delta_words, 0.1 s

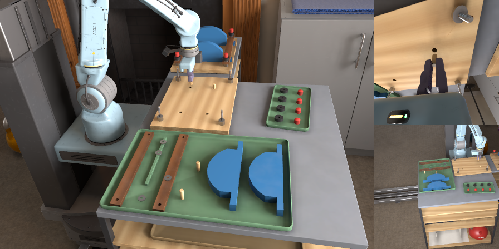R -24 591 1137, 0 100 0, 20 0 98, 8. Base. Camera 654, -4 58 82, 100 6 0

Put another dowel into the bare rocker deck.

R left 2 down 1 close 8 B500500500
